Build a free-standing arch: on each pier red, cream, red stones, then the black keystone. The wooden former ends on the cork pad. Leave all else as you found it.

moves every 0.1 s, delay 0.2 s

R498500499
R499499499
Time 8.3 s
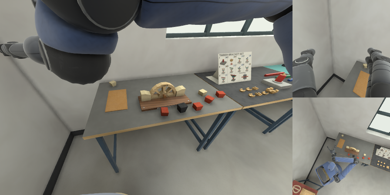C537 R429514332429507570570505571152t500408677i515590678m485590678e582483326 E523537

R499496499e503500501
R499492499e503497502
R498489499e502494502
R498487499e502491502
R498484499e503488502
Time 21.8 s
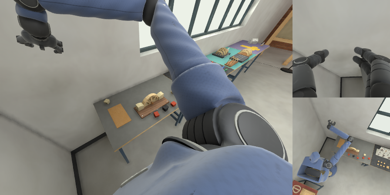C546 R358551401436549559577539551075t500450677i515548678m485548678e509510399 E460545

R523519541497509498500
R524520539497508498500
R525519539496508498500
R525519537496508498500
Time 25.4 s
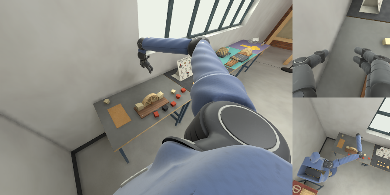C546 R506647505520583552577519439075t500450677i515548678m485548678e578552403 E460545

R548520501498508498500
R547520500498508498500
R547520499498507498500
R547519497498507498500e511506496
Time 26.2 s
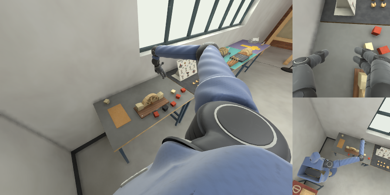C546 R549666505535585540562510423075t500450677i515548678m485548678e592558398 E460545

R499498498
hold
hold
hold
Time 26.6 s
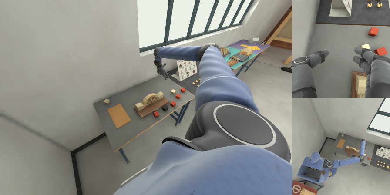C546 R551667505536585539561510422075t500450677i515548678m485548678e593558398 E460545

R499497498
R499496497
hold
hold
R503499497
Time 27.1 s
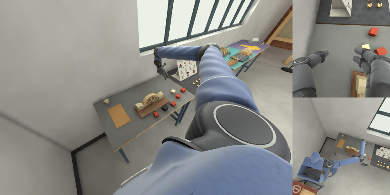C546 R551666505536585539561510422075t500450677i515548678m485548678e593558397 E460545

R520507497500503499500
R539515496499506498500
R547518494498507498500
R549518492499508499500
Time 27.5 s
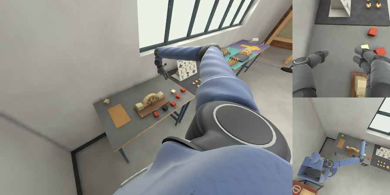C546 R557669504538584537559509420075t500450677i515548678m485548678e595560397 E460545

R549517491499507498500
R548517490499507498500
R547517488499507498500
R547517488499507497500e506506496
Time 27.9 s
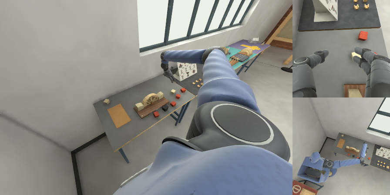C546 R579678501544584531550505414075t500450677i515548678m485548678e601563393 E460545

R547518487499506497500e503507498
R546519487499506498500
R542520486499506498500
R534519487499505498500
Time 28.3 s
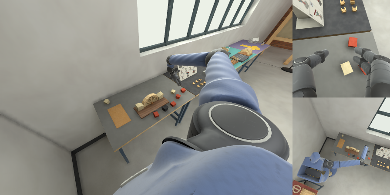C546 R600687496550583524541502409075t500450677i515548678m485548678e606565390 E460545

R523518490
R515516493500502499500
R507509495
R501503497500500500500
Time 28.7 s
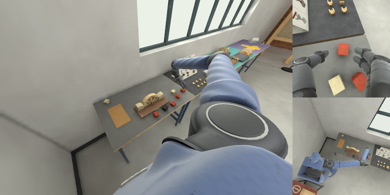C546 R614696492553582520535500406075t500450677i515548678m485548678e607568389 E460545

hold
hold
hold
R504506499t500505500i500495500m500495500
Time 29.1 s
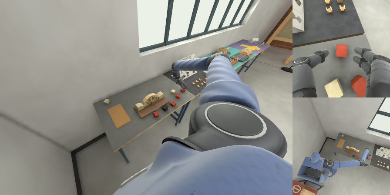C546 R615699491554582520535500406075t500450677i515548678m485548678e607569389 E460545

R507514500
R508519501500501500500t500505500i500495500m500495500
R507520501t500505500i500495500m500495500
R506519500t500505500i500495500m500495500
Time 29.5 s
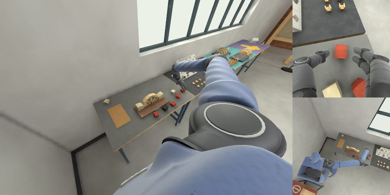C546 R617705492554582519534500406067t500455677i515544678m485544678e604572391 E460545

R504517499t500505500i500495500m500495500
R503512499t500505500i500495500m500495500
R502507499t500505500i500495500m500495500
R501503498t500505500i500495500m500495500
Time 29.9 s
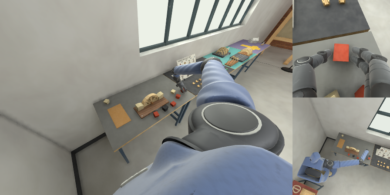C546 R619713493554582519534500406056t500460677i515539678m485539678e601577391 E460545

Rt500505500i500495500m500495500
Rt500505500i500495500m500495500
Rt500501500i500495500m500495500
Rt500499500i500495500m500495500
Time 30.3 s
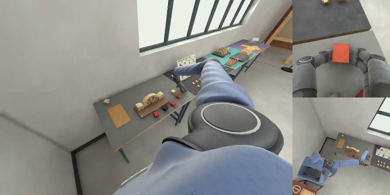C546 R620715493554582519534500406045t500466677i515533678m485533678e600578391 E460545

Rt500504499i500498499m500498499
Rt500511497i500496498m500496498
Rt500516496i500493498m500493498
R499496499t500515496i500490498m500490498
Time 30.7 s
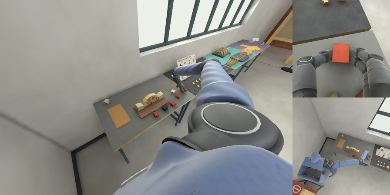C546 R620715493554582519534500406043t500466677i515531678m485531678e600578391 E460545

R498491498
R497485497i500489497m500488497
R492477495i500489497
R485470492500500502500m500489497
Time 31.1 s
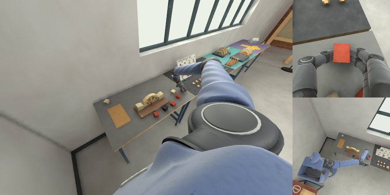C546 R619712493554582519534500406041t500468676i515532678m485532678e602576391 E460545

R475465488498499507500e512481497
R467465485496497511500
R462466484494496514500
R461470483493496516500
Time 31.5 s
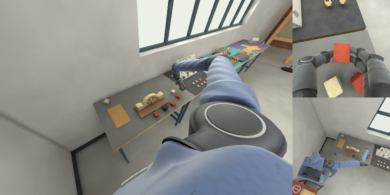C546 R608699488545587519536501407041t500468676i515532678m485532678e611567387 E460545

R460473483492495517500
R459475483491495517500
R457477483491495517500
R456479482491495517500
